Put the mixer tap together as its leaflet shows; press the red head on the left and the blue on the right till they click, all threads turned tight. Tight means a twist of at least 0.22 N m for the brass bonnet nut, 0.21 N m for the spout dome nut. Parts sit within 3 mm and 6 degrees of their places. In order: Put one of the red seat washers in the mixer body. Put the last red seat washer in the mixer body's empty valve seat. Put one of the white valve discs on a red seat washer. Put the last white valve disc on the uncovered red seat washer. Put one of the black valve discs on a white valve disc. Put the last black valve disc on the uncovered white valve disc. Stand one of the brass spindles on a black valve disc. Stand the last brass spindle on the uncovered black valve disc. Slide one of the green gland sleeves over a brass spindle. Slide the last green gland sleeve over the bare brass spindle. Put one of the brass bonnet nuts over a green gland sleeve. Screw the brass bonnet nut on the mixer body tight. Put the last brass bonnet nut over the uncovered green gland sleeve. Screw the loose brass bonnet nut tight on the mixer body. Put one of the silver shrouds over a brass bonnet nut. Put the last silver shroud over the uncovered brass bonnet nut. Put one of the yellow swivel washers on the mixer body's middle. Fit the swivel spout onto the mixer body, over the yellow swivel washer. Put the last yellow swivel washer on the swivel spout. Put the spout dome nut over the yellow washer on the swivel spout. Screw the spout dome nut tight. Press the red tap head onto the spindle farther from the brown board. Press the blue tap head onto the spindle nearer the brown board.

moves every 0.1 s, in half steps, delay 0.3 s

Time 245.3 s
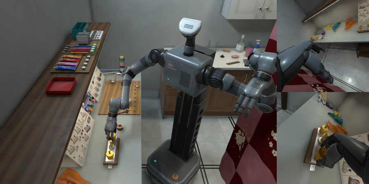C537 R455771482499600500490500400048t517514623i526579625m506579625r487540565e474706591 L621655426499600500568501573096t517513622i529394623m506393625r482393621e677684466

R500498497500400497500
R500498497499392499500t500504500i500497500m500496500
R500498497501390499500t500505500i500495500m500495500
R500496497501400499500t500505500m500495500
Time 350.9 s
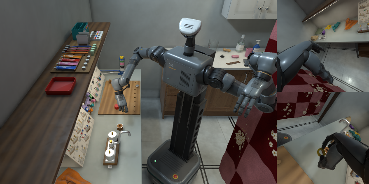C537 R469765537500600501529501404013t517525608i526566609m506544564r486543557e500692636 L621655425499600500568501573096t517513622i529394623m506393625r482393621e677684466

R474474399499518499500
R474474399499518501500
R474476399499520501500
R476480398499520501500
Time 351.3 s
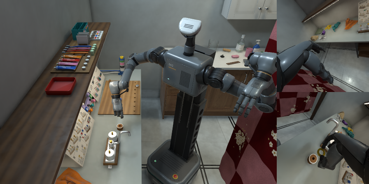C537 R464759515501600501515501401013t517525608i526566609m506545563r486543557e490700623 L621655425499600500568501573096t517513622i529394623m506393625r482393621e677684466

R475482396499518501500
R475486396499518501500
R473492398500520500500
R473496401500520500500
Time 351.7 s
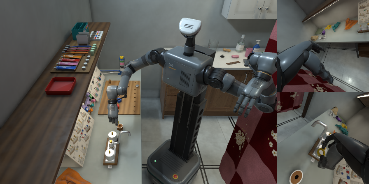C537 R458754490500600500499500400013t517525608i526566609m506545563r486543557e480710599 L621655425499600500568501573096t517513622i529394623m506393625r482393621e677684466

R479504412499516501500
R484514429499512501500
R488522456499508501500
R493524479497506500500
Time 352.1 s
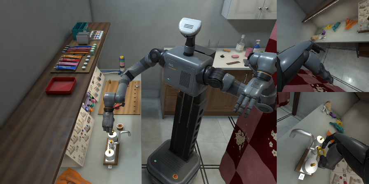C537 R453753468500600501486501401013t517525608i526566609m506545563r486543557e477714578 L621655425499600500568501573096t517513622i529394623m506393625r482393621e677684466

R496516493
hold
hold
hold
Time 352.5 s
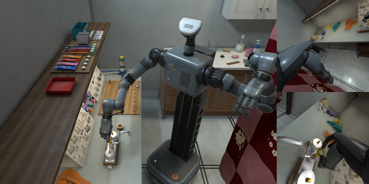C537 R451757462500600500481500402013t517525608i526566609m506545563r486543557e478715571 L621655425499600500568501573096t517513622i529394623m506393625r482393621e677684466

hold
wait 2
R503504506
R508510509
R508516509
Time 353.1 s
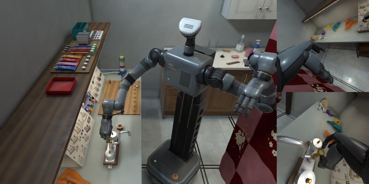C537 R451757462500600500481500402013t517525608i526566609m506545563r486543557e478715572 L621655425499600500568501573096t517513622i529394623m506393625r482393621e677684466

R506520506
R503518503
R500512500
R499512499
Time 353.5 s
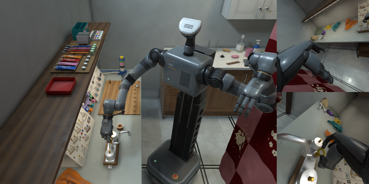C537 R452759463500600500481500402013t517525608i526566609m506545563r486543557e479716573 L621655425499600500568501573096t517513622i529394623m506393625r482393621e677684466

R499514499
R499512499
R500510500
R501510501
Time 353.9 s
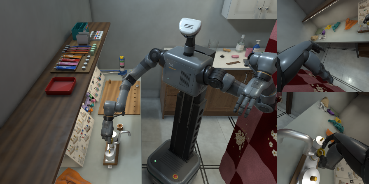C537 R452763463500600500481500402013t517525608i526566609m506545563r486543557e480717573 L621655425499600500568501573096t517513622i529394623m506393625r482393621e677684466

R501508501
hold
hold
hold
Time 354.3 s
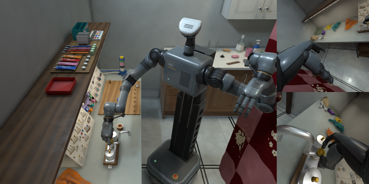C537 R452765463500600500481500402013t517525608i526566609m506545563r486543557e481718573 L621655425499600500568501573096t517513622i529394623m506393625r482393621e677684466

Rt501502499i500497498
Rt500499500i500499500
Ri500501500
Rt500498500i500502500
Rt500497500i500503500
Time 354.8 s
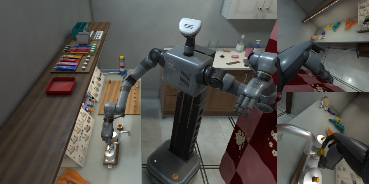C537 R452765463500600500481500402013t517525608i526566609m506545563r486543557e481718573 L621655425499600500568501573096t517513622i529394623m506393625r482393621e677684466

Rt500495500i500506500m500499503r500499502
Rt500495500i500507500m500499507r500499505
Rm500498507r500499505
Rm500500507r500499505
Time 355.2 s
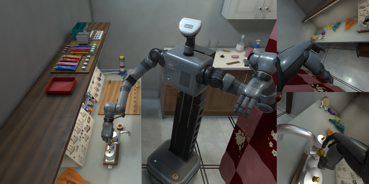C537 R453765463500600500481500402019t517522608i526569610m506545564r486543557e481718573 L621655425499600500568501573096t517513622i529394623m506393625r482393621e677684466

Rm500500505r500499504
Rr500499504
Rr500499503
R500492500m500500501
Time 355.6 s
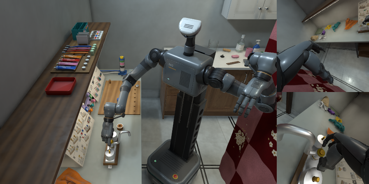C537 R452765463500600500481500402024t517518608i526575610m506543573r487541564e481718573 L621655425499600500568501573096t517513622i529394623m506393625r482393621e677684466

R500478500
R499470501
R499468501
R500474500
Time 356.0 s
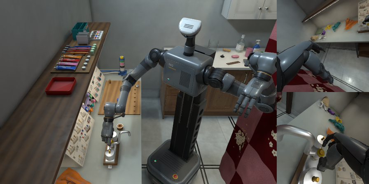C537 R452763463500600500481500402024t517518608i527575610m506543574r487540566e480717573 L621655425499600500568501573096t517513622i529394623m506393625r482393621e677684466

hold
hold
R500500500
hold
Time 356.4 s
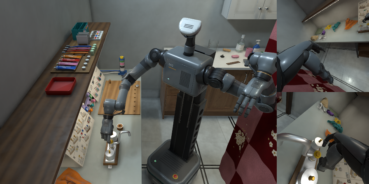C537 R452758463500600500481500402024t517518608i527575610m506543575r487540566e479716573 L621655425499600500568501573096t517513622i529394623m506393625r482393621e677684466

Rt500500501i500501501m500500501
Rt500496507i500507509m500502512
Rt500485514i501519515m500510532
Rt500474513i502525512m500539546
Rt500475507i502519505m500560536
Rm500546517
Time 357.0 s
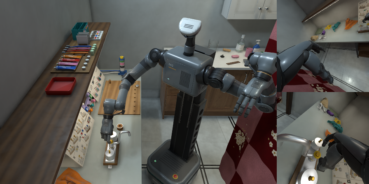C537 R452758463500600500481500402034t517513616i527584620m506544589r487540566e479716573 L621655425499600500568501573096t517513622i529394623m506393625r482393621e677684466

Rt501493499i500505499m500529502
Rm500511499
hold
hold
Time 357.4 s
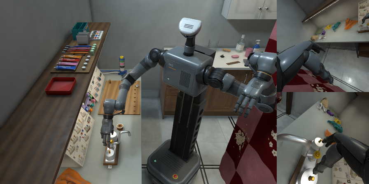C537 R452758463500600500481500402096t517489622i529604624m506601626r487540566e479716573 L621655425499600500568501573096t517513622i529394623m506393625r482393621e677684466

R500488508t500505502i499495501m500495500
R498476521t499510502i499489501m500489500
R494472548t499512501i499490500m500489500
R489474575501502501500t500511501i499493499m500489500
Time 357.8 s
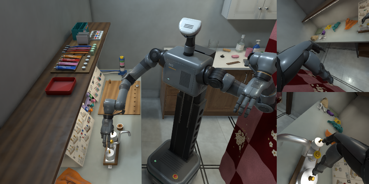C537 R452757464500600500481500402096t517488622i529603625m506606625r487540566e479716574 L621655425499600500568501573096t517513622i529394623m506393625r482393621e677684466

R490482596t500507500i499493499m500489500
R491490606500502500500i499490500m500488500
R494496609t500503498i499489500m500488500
R497500609501504499500t500508499i499490500m500490500
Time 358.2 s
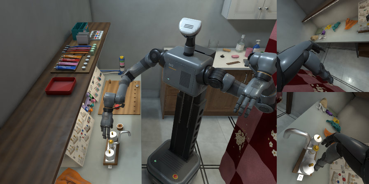C537 R451752478499600500480500402071t517503625i528590625m506591625r487540566e479714588 L621655425499600500568500573096t517513622i529394623m506393625r482393621e677684466

R500504609t500510500i500496500m500495500
R503506609501502499500t500511500i500497500m500497500
R506508609500502500500t500503500i500497499m500497499e548466590
R507508608i500498500m500499500e557466584
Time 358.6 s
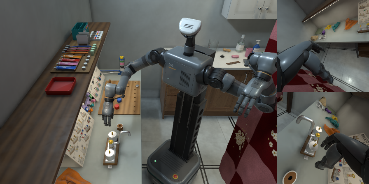C537 R450751499500600500478500402054t517508624i526579625m506579625r487540566e482710604 L621655425499600500568501573096t517513622i529394623m506393625r482393621e677684466

R510510608501502499500t500499500
R511510609501504499500t500504500i500499500m500498500
R516512608t500502500i500501500m500500499
R517514606t500503500i500499500m500499500
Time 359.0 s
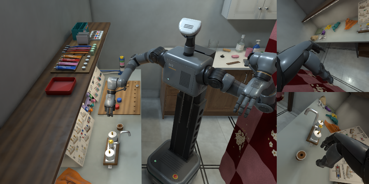C537 R451753525500600499477499403047t517513624i526576625m506577625r487540566e496700629 L621655426499600500568501573096t517513622i529394623m506393625r482393621e677684466

R520514606503502500500i500501500m500501500
R521514608503504500500
R524514605e587472532
R527516605501502499500e600500517
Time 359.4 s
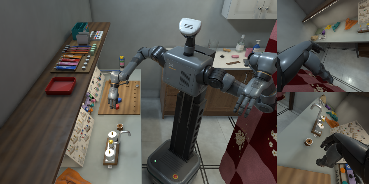C537 R454755546500600499475499403043t517516624i526576625m506576624r487540566e508694639 L621655425499600500568501573096t517513622i529394623m506393625r482393621e677684466

R528516604501502499500e612530500
R530516602e613544485
R533516602501502499500e608546470
R534516604e598546460
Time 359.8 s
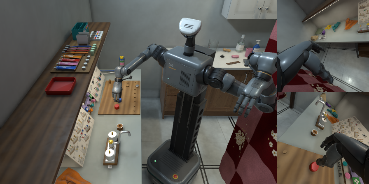C537 R460758572500600500473499404043t517517624i526577625m506576624r487540566e535691646 L621655425499600500568501573096t517513622i529394623m506393625r482393621e677684466

R537518601501502499500e585546453
R537520598501502499500e570546449
R538520600501502499500e555546444
R540520598e542544445
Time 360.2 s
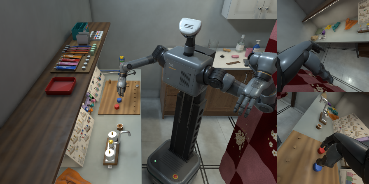C537 R467761594499600500472499404043t517517624i526577625m506576624r487540566e557701638 L621655425499600500568501573096t517513622i529394623m506393625r482393621e677684466

R543522595500502497500e530520468
R545522595e523494492
R544522597501502499500
R545522595
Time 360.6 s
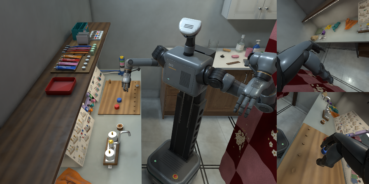C537 R476765616499600500470499405043t517517624i526577625m506576624r487540566e567708628 L621655425499600500568501573096t517513622i529394623m506393625r482393621e677684466

R547522594500502500500
R545524593
R541524583501502499500
R536522568
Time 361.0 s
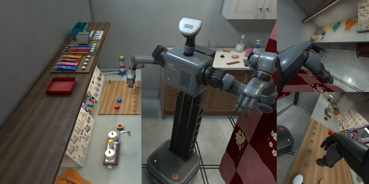C537 R486770637499600500469499405043t517517624i526577625m506576624r487540566e570704629 L621655425499600500568501573096t517513622i529394623m506393625r482393621e677684466

R525520548501502499500
R514518528
R507510513
hold
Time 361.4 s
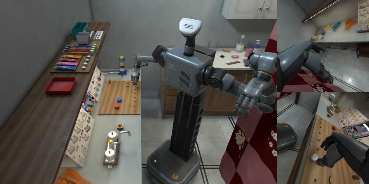C537 R493774651500600500468500405043t517517624i526577625m506576624r487540566e569703631 L621655425499600500568501573096t517513622i529394623m506393625r482393621e677684466

hold
hold
hold
hold
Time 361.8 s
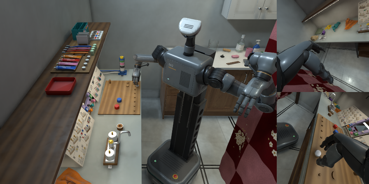C537 R494776653500600500467500405043t517517624i526577625m506576624r487540566e569703631 L621655425499600500568501573096t517513622i529394623m506393625r482393621e677684466

hold
R500506497
R500512492
R500522489
R500528492t500503500i500497500m500497500
R500528494t500505500i500495500m500495500
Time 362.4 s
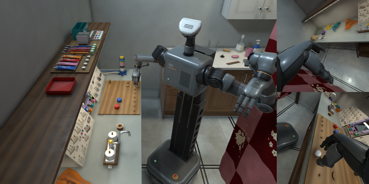C537 R494777653500600500467500405043t517517624i526577625m506576624r487540566e569704631 L621655425499600500568501573096t517513622i529394623m506393625r482393621e677684466

R500522497t500505500
R500516500t500505500i500495500m500495500
R500512500t500504500i500495500m500495500
R500506500t500504500
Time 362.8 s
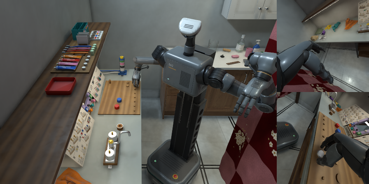C537 R494783651500600500467500405035t517521624i526573625m506572624r487540566e568706629 L621655425499600500568501573096t517513622i529394623m506393625r482393621e677684466

Rt500506498i500497499m500497499
Rt501516496i499493498m500494498r500500497
Rt502524493i499488497m500490496
Rt503523493i499487497m500489496r500500497
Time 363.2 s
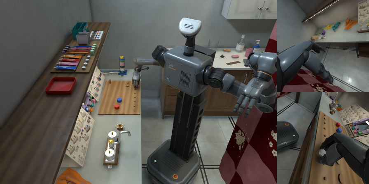C537 R494784651500600500467500405027t517524624i525568625m506568624r487540566e567707629 L621655425499600500568501573096t517513622i529394623m506393625r482393621e677684466

Rt503523493i499486497m500488496r500500497
Ri499486496r500500497
Rt503524492r500500497
Rr500500497
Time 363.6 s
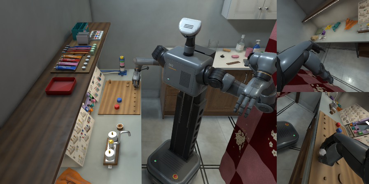C537 R494784651500600500467500405023t516527623i525567625m506566624r487540563e567707629 L621655425499600500568501573096t517513622i529394623m506393625r482393621e677684466

R500498500
R500490500r500501498
R500480497
R492472480500498500500
